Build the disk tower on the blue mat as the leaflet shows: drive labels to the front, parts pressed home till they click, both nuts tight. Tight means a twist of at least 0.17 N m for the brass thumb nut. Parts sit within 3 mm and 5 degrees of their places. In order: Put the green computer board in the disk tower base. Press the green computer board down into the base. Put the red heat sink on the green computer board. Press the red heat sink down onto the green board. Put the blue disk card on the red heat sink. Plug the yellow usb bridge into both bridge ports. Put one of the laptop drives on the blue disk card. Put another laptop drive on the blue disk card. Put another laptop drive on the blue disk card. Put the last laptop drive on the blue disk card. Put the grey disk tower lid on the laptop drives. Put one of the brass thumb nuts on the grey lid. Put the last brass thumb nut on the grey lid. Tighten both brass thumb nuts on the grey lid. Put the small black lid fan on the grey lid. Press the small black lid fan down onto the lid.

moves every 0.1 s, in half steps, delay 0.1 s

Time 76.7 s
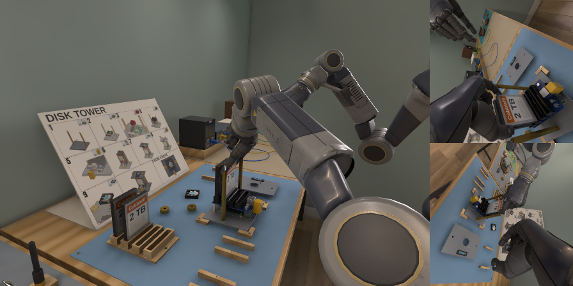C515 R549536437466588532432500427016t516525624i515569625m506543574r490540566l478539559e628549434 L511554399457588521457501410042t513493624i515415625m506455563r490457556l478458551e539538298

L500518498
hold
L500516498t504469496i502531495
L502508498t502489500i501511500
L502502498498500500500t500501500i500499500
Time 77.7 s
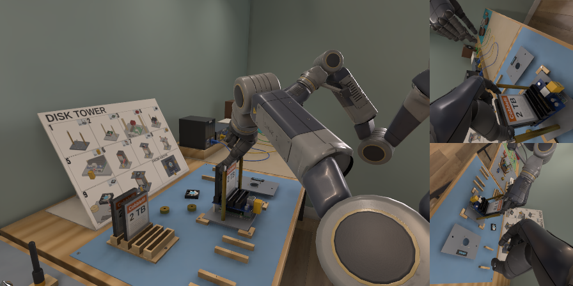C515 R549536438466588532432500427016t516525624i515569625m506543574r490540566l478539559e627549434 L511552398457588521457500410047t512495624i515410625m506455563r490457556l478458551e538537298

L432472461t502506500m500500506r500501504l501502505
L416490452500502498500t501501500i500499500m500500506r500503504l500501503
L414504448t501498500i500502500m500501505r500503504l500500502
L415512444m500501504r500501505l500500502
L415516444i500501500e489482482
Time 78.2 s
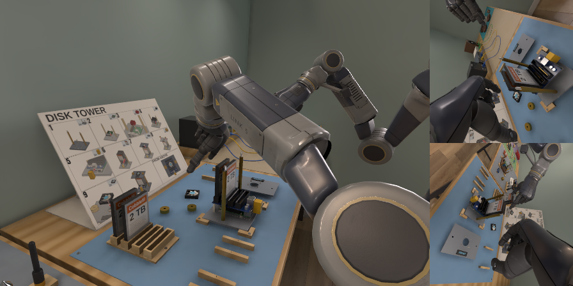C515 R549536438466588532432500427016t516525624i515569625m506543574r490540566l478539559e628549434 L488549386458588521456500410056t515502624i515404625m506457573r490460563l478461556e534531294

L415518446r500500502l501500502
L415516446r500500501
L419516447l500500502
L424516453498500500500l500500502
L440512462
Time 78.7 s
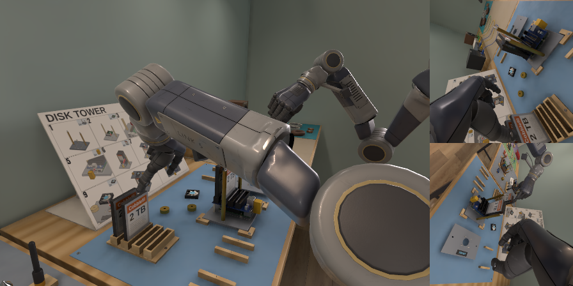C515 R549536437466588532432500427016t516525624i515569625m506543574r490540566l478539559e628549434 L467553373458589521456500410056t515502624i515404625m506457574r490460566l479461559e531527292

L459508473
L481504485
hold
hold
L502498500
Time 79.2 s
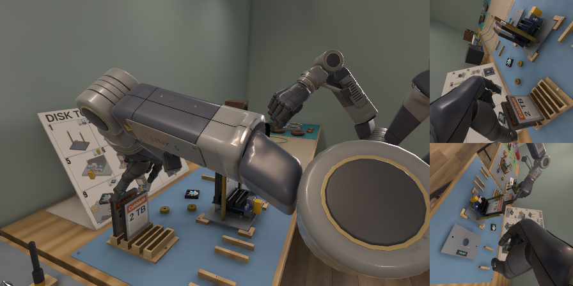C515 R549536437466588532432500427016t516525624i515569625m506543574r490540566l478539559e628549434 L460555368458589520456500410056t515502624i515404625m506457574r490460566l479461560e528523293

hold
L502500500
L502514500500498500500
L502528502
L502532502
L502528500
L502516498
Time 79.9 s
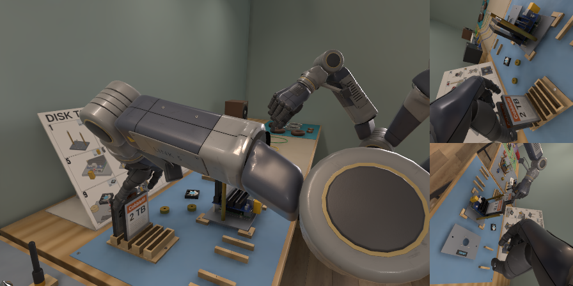C515 R549536437466588532432500427016t516525624i515569625m506543574r490540566l478539559e628549434 L459561368458589520457500410056t515502624i515404625m506457574r490460566l479461560e530525294

hold
hold
Lt500496500i500504500
Lt500488500i500512500
Li500512500
Lt500489500i500511500
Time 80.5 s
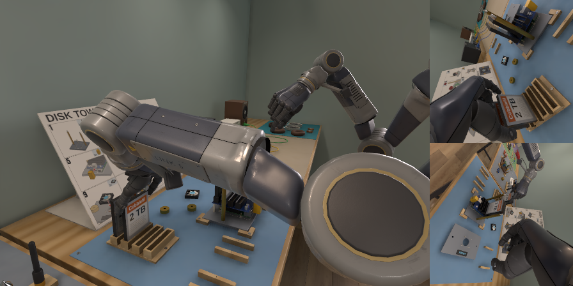C515 R549536437466588532432500427016t516525624i515569625m506543574r490540566l478539559e628549434 L459562368458589520457500410045t515495625i515412625m506457574r490460566l479461560e530525294

Lt500496500i500506500
Lt501483499i501518499m500500498r500500498l500500498
Lt502471496i503529496m500500497r500500497l501500497
Lt502468496i503531496m500500497r500500497
Lt502466494i503534494m500500497r500500497l501499497
Lm500500497r500500497
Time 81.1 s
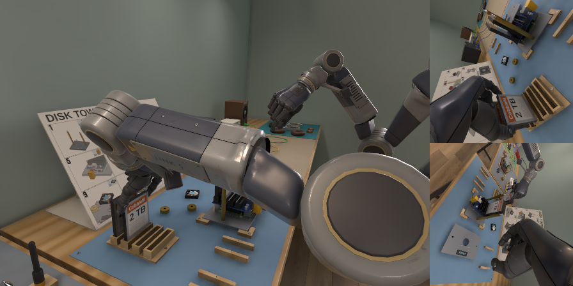C515 R549536437466588532432500427016t516525624i515569625m506543574r490540566l478539559e628549434 L459562368458589520457500410042t515493624i516414625m506457571r490460563l479461557e530525294

Lm500500497r500500497l500500498
Lm500500497r500500497l500500498
hold
Lm500500497r500499497l500499498
hold
L504498501
Lm500499498r499499499l500499499
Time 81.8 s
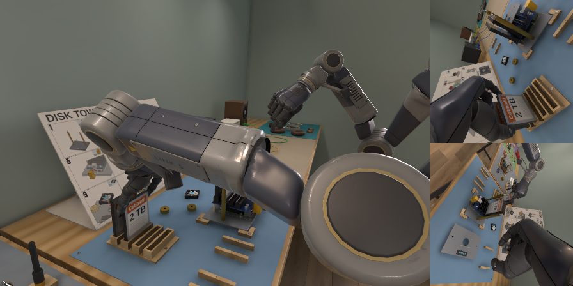C515 R549536437466588532432500427016t516525624i515569625m506543574r490540566l478539559e628549434 L459562368458589520457500410042t515493624i515414625m506457564r490459557l479459552e530525294

hold
hold
L502478500t501466494m500499500r500498499
L506460499e492484491
L526458499
L553466499
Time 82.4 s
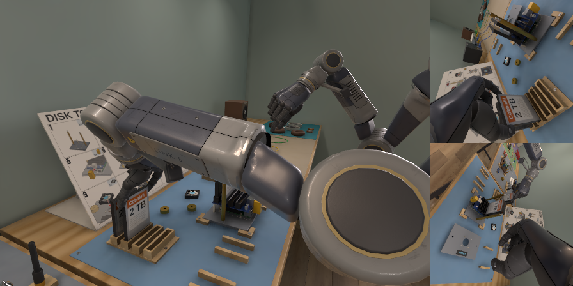C515 R549536438466588532432500427016t516525624i515569625m506543574r490540566l478539559e628549434 L460558368458589520457500410043t515493624i515414625m506455563r490457556l478458551e529524293

L577470496
L593472498
L599474499
L601474498e533532470
L600474500e530526474
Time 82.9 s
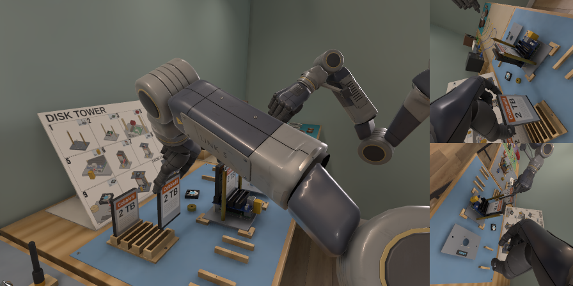C515 R549536437466588532432500427016t516525624i515569625m506543574r490540566l478539559e628549434 L480550368458588520457500410043t515493624i515414625m506455563r490457556l478458551e536533285

L600476504e528524485
L597480521e518520499
L590484539e506514513
L576492562e495506531
L563500578e486498545
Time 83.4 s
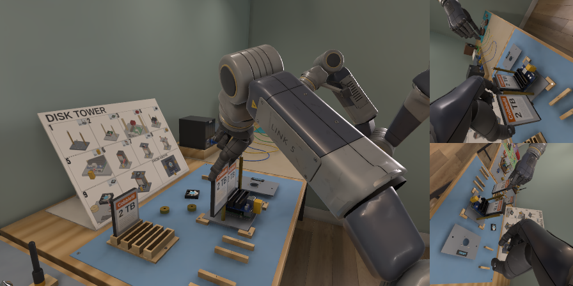C515 R549536437466588532432500427016t516525624i515569625m506543574r490540566l478539559e628549434 L506545372458588520457500410043t515493624i515414625m506455563r490457556l478458551e542539282

L542506586e481492552
L523512585e479488554
L510512567e484488546
L502508546e490492532
L498504523e495496517
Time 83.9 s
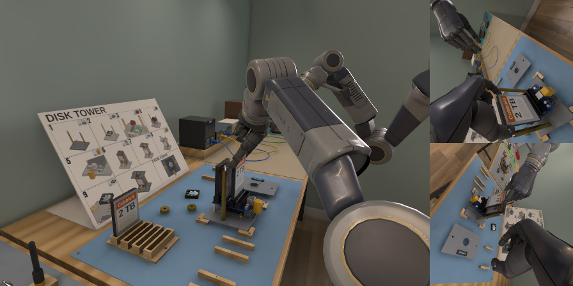C515 R549536438466588532431500427016t516525624i515569625m506543574r490540566l478539559e628549434 L516547394458589519457499410043t515493624i515414625m506455563r490457556l478458551e538536296

L499500506t503466495l500500499
hold
hold
hold
hold
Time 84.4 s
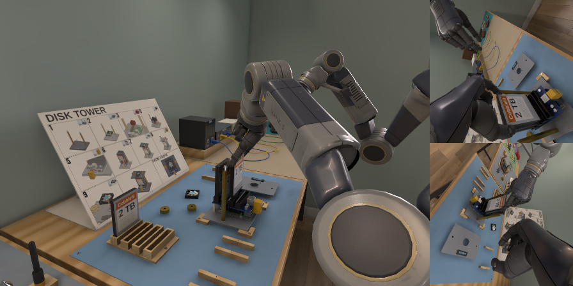C515 R549536438466588532432500427016t516525624i515569625m506543574r490540566l478539559e628549434 L516548397458589520457500410043t515493625i515414625m506455563r490457556l478458551e537536298

hold
L501500496
hold
hold
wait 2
L500500498
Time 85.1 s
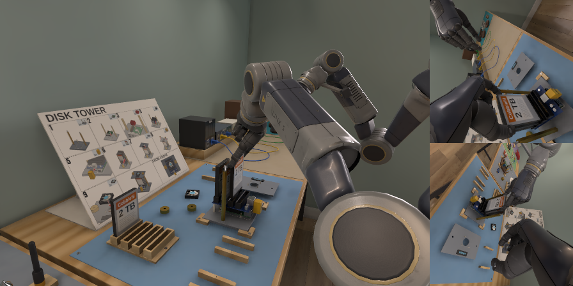C515 R549536438466588532432500427016t516525624i515569625m506543574r490540566l478539559e628549434 L516548397458589520457500410043t515493625i515414625m506455563r490457556l478458551e537536298

L499504496
L501508496
L504510497
L504510499
L502506500
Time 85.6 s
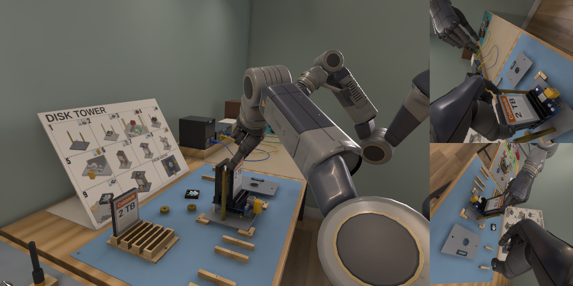C515 R549536438466588532432500427016t516525624i515569625m506543574r490540566l478539559e628549434 L516550397458589520457500410043t515493625i515414625m506455563r490457556l478458551e538537297

hold
hold
hold
L502508498t503461492i504538492
L502520498t503459491i504540491
L502524498
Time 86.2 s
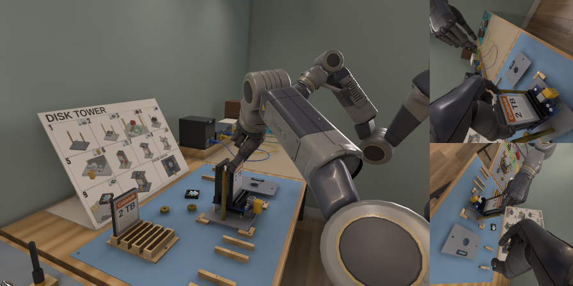C515 R549536438466588532432500427016t516525624i515569625m506543574r490540566l478539559e628549434 L515553397458589520457500410042t515492625i517414626m506455563r490457556l478458551e540539297

L501522496
L501520496t505460491
hold
hold
L498516500498500498500
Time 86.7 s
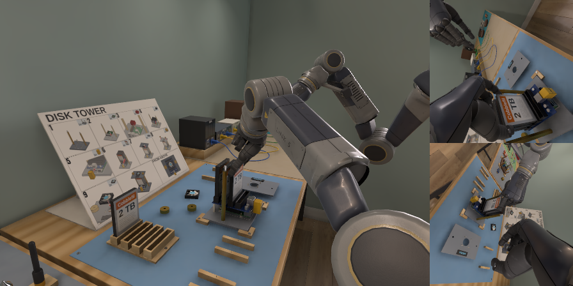C515 R549536437466588532431500427016t516525624i515569625m506543574r490540566l478539559e628549434 L516554396457588521457500410042t513492624i515414625m506455563r490457556l478458551e541540296

Lt505469495i503531495
L500508498500500500500t501489500i500511500
L500502498t500501500i500499500
L500500498t500502500i500498500
L500496498
L503476495t500501500i500499500
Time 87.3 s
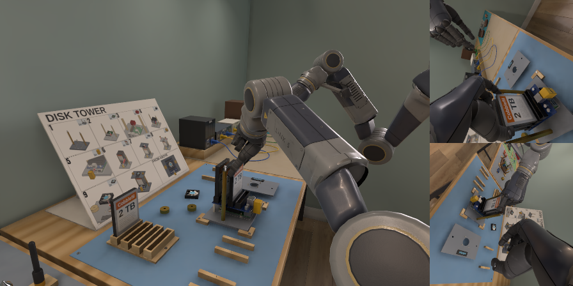C515 R549536438466588532432500427016t516525624i515569625m506543574r490540566l478539559e627549434 L516554397457588521457500410046t513495624i515412625m506455563r490457556l478458551e541540296

L502454489t500507500i500494500m500501502r500501502l500501501
L489448473t501508500i500490500m500501506r500502504l500501503
L468452459t501506500i500493500r500503505l501502506
L437478456t501502500i500499500m500500506r500501506
L414506461i500503500m500500505l501500502e486480480
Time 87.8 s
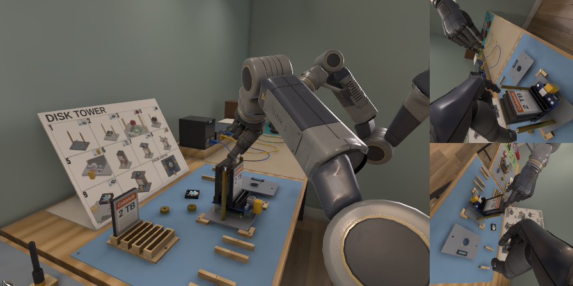C515 R549536438466588532432500427016t516525624i515569625m506543574r490540566l478539559e628549434 L512544392457588521457500410058t514502624i515402625m506456568r490459560l478460554e537536294

L402518465t501499500i500502500m500500504r500499503l500500502
L400518465500500500500m500500503r500500502
L403518467r500500502
L403518467l501500502
L403518467r500501501
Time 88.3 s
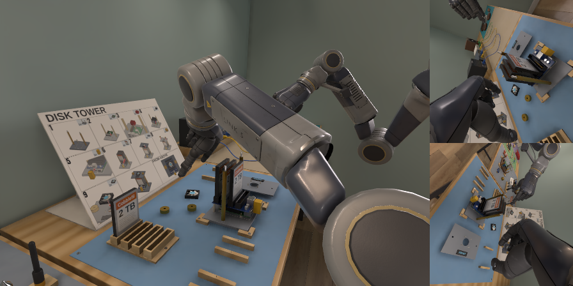C515 R549536438466588532432500427016t516525624i515569625m506543574r490540566l478539559e628549434 L486548382458588521457501410056t515502624i515405625m506456574r490459565l478461558e534531291

L403518467
L405520468
L411518469
L431514476
L452510482
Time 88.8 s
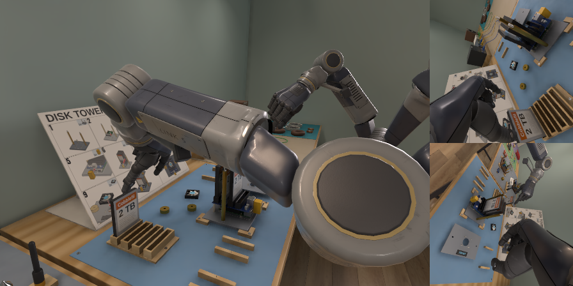C515 R549536437466588532431500427016t516525624i515569625m506543574r490540566l478539559e628549434 L460553373458588521457501410056t515502624i515405625m506456574r490460566l479461559e527522297

L476506490
hold
L502498500
hold
hold
hold
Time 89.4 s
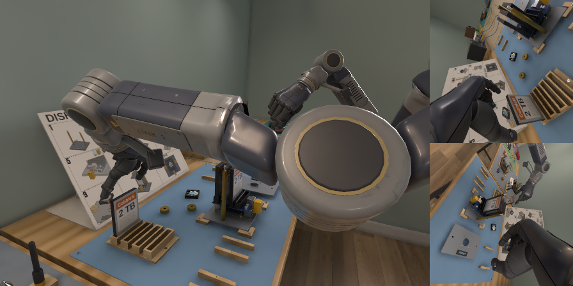C515 R549536437466588532432500427016t516525624i515569625m506543574r490540566l478539559e628549434 L453555371458588521457500410056t515502624i515405625m506456574r490460566l479461559e525517300

hold
L504500499
L506498499
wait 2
L502500500
hold
